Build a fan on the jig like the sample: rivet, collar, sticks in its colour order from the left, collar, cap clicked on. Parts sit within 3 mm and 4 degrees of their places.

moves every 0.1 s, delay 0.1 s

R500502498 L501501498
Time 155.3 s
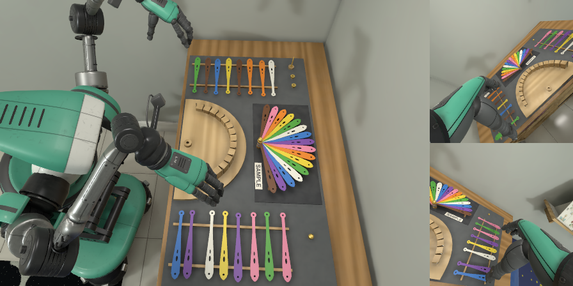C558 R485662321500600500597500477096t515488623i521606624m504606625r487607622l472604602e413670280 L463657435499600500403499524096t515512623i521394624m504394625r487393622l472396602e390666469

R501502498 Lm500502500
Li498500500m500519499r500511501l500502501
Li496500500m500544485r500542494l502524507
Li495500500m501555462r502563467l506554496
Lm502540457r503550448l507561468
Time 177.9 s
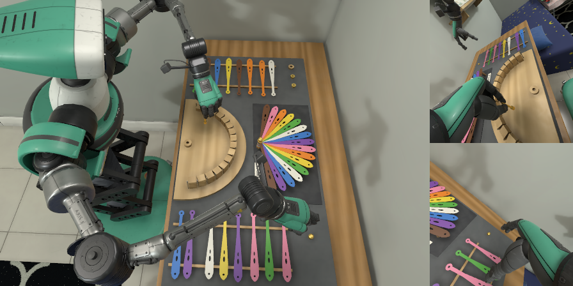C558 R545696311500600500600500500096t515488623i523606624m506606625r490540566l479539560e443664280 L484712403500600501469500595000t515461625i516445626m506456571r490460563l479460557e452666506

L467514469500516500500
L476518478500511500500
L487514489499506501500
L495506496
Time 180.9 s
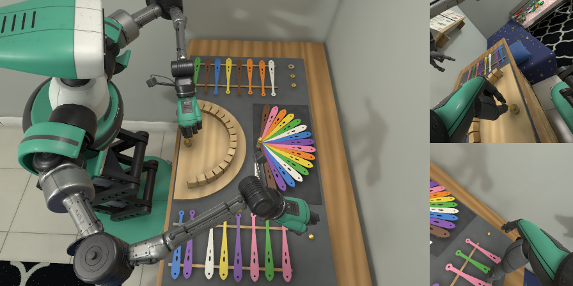C558 R545696311500600500600500500096t515488623i523606624m506606625r490540566l479539560e443664280 L473721393500600496486504599000t515461625i516445626m506456571r490460563l479460557e456670502

L500506501
L500506500
L500504500
L499502500
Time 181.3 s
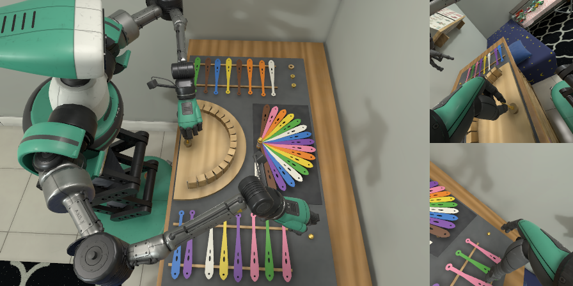C558 R545696311500600500600500500096t515488623i523606624m506606625r490540566l479539560e443664280 L473723393500600496486505599000t515461625i516445626m506456571r490460563l479460557e456671502

hold
hold
L500500500
hold
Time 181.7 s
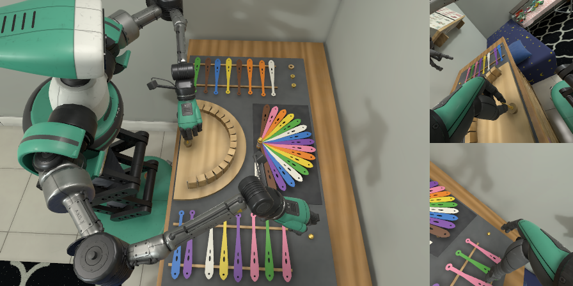C558 R545696311500600500600500500096t515488623i523606624m506606625r490540566l479539560e443664280 L473723393500600496486504599000t515461625i516445626m506456571r490460563l479460557e456671502

Lt501496499i500504499m500500499
Lt500499500i500501500
Lt500501500i500499500m500500501
Lt500501500m500500501
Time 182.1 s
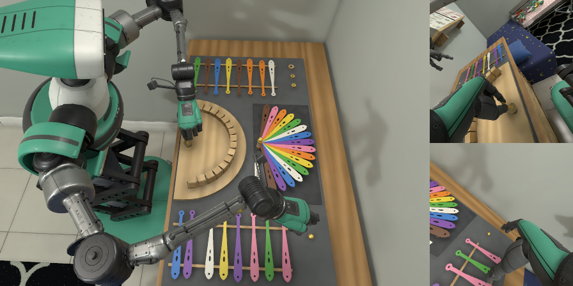C558 R545696311500600500600500500096t515488623i523606624m506606625r490540566l479539560e443664280 L473724393500600496486504599000t515461625i516444626m506456570r490460563l479460557e456671502

Lt500502500i500498500
Lt500503500i500497500
Lt500506500i499495500r500500501
Lt500508499i499493499m500500501r500500502l500500502
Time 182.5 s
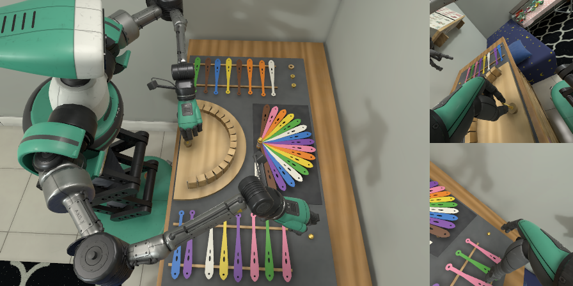C558 R545696311500600500600500500096t515488623i523606624m506606625r490540566l479539560e443664280 L473724393500600496486504599000t515464625i516442626m506456571r490460563l479460557e456671502

Lm500500502
Lt500503500r500500502
Lt500501500m500500502l500501501
hold
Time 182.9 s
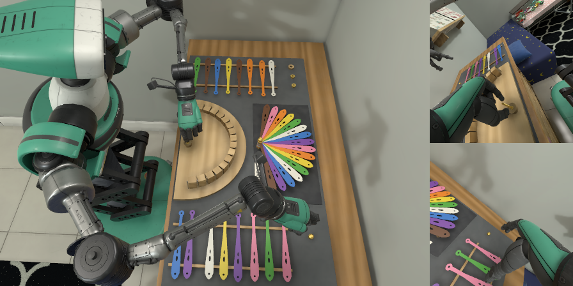C558 R545696311500600500600500500096t515488623i523606624m506606625r490540566l479539560e443664280 L473724393500600496486504599010t515471624i515436625m506456574r490460566l479461559e456671502

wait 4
L500499500
L500495500
L500489500
L499480500
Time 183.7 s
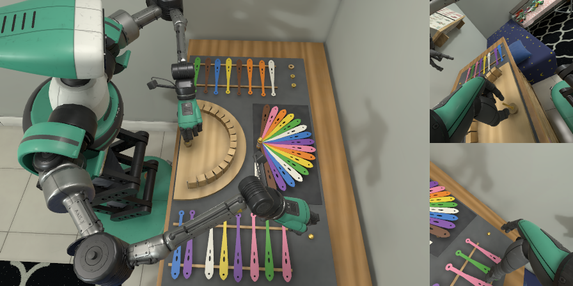C558 R545696311500600500600500500096t515488623i523606624m506606625r490540566l479539560e443664280 L473722393500600496486504599010t515471624i515436625m506456574r490460566l479461559e456671502

L499474500e499487500
L499479500
L500488500
L500496500
